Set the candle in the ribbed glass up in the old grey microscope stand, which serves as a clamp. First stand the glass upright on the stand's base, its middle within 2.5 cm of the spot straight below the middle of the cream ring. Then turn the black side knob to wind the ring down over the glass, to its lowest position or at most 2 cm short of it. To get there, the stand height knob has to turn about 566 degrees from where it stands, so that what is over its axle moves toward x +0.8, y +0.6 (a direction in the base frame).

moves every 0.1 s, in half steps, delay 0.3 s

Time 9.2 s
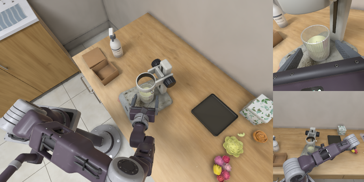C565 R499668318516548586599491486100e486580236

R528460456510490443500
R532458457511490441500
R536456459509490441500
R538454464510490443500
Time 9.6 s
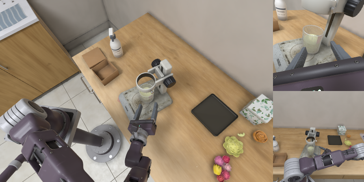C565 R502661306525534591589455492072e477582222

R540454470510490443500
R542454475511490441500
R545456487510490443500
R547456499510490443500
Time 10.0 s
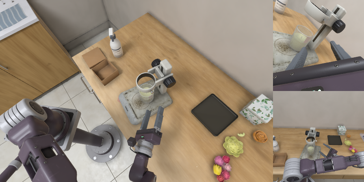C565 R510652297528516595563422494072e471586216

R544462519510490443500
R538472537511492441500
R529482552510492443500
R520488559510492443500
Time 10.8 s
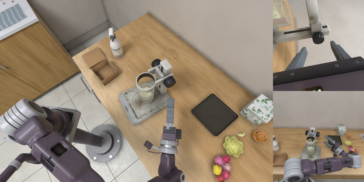C565 R525637303512484598484402486072e478603225

R500498520500500489500
hold
R500500500500500500500
hold
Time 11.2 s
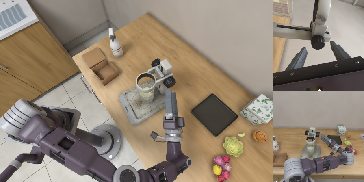C565 R526636314501477597459411480072e483609234

hold
R501498507503500493500
R502498516509500484500
R502496525514500473500
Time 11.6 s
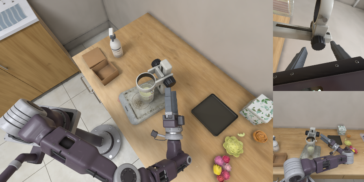C565 R526636314501477597459411479072e483609234

R501494531517500466500
R501492533519500462500
R498490530517500466460
R497492523513502475460
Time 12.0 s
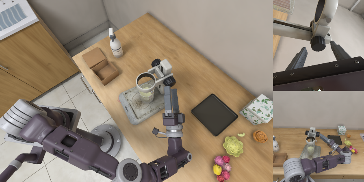C565 R526636317498471596449418474072e484613239

R498494514509502484460
R499498506506500492500
R500500500502500496460
R500500500500500500490
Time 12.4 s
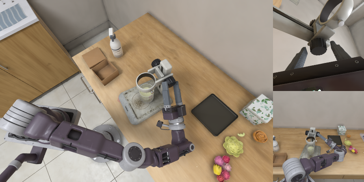C565 R526634324490461592430437466071e486621251

R500500500500500500490
R500500500500500500490
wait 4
R502502501492500514500
R504502502484500530500
R504504502471500555500
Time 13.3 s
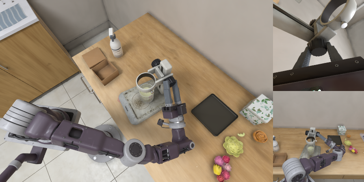C565 R526633324489460591429439464048e487621252

R504506502459500578500e499398428
R502508501453500591500e504372447
R500510500452498593500
R498510499452498593500
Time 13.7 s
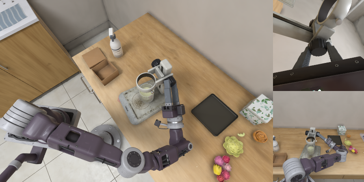C565 R526634324496468595444422472048e486615243

R499510497452498593500
R497510497452498593500
R497510497452500593500
R497508497454500593500
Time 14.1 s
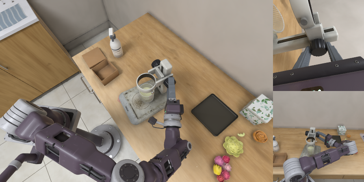C565 R526636325506504600508400503048e487588237

R497508497454500593500
R496506498454500589500
R497504501458500580500
R497502501468500558500
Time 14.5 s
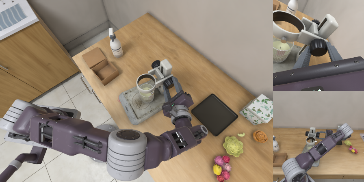C565 R526638324490537592568435534048e491569254

R498500504480500535518
R500500504490500517500
hold
hold
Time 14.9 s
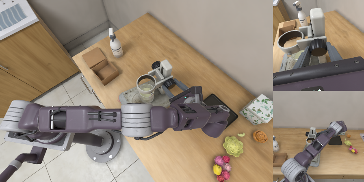C565 R525640323464550579589494544048e495577270

hold
hold
hold
hold
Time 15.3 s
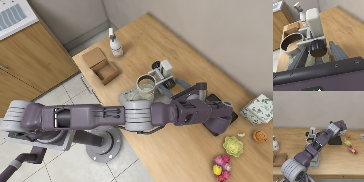C565 R525640324460550577589503545066e496581273

R500500500510500483500
R502500501520500461500
R504498500534500434500
R505498498544500410500
R503496497549500399500
R503496499551500396500
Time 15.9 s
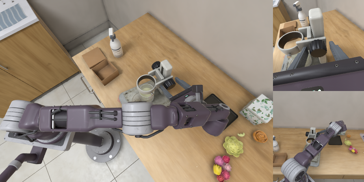C565 R525640324467549581589487544066e495575269

R503496499553500396500
R503494499553500395500
R503492497553500395500
R503494497553502395500
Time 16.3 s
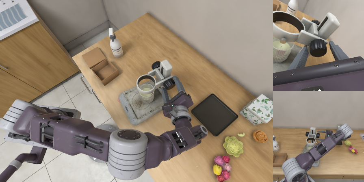C565 R526639324496531595555421528066e490572249

R501494498554502399500
R498496499549502406460
R496500498536502429460
R498502499526500452460
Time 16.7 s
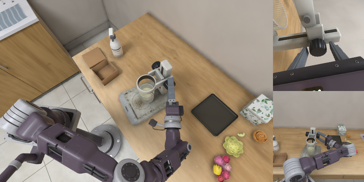C565 R527638324505491599483402492066e486600237

R499500502512500477460
R499502502502500496490
R501502503493500516490
R503504503481500538490
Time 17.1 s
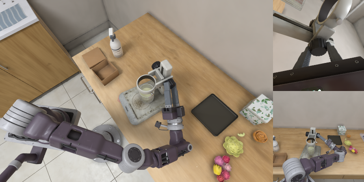C565 R526637323492464593435431468047e486621250

R503506503466500566500
R501510503454500589500
R499512502447498604500
R498512499447498605500
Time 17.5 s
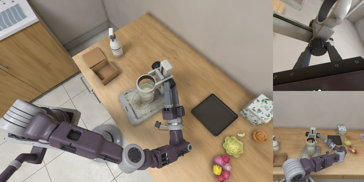C565 R526638324497470595447420473047e485614242

R496512498447496605500
R495512498447498605500
R495510498449500604500
R495510498447498604500
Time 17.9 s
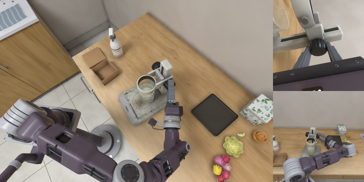C565 R527640324506509599517402508047e488584240

R496508498448500602500
R498506499451500594500
R499502502462500571500
R499500502476500544520
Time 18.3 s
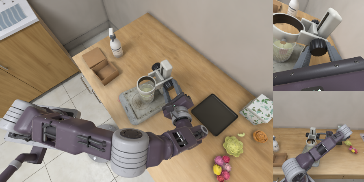C565 R526643323487539591572441536047e492572255

R500498504488500521500
R500498504495500506500
hold
hold
